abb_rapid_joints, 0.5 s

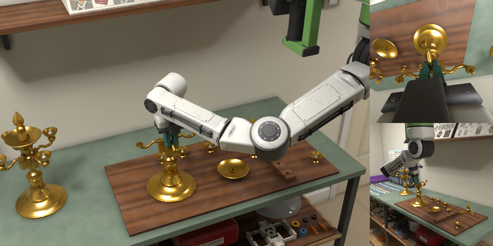R joints -101 65 70 73 -66 -91 -144, 623 505 226, 18 0 -98, 1 100 0, 13. Torso joints 597. Base. Camera -475 847 1035, 79 -28 -54, -36 -93 -4
MoveAbsJ [-101.2,64.8,69.9,72.8,-65.8,-91.3,-144.5], vmax, fine, tool0;
g_MoveTo 13.1;
Set_torso [596.6];
Set_base [0.0,0.0,0.0];

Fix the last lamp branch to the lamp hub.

MoveAbsJ [-101.3,64.5,70.0,72.9,-65.6,-91.1,-144.4], vmax, fine, tool0;
g_MoveTo 52.1;
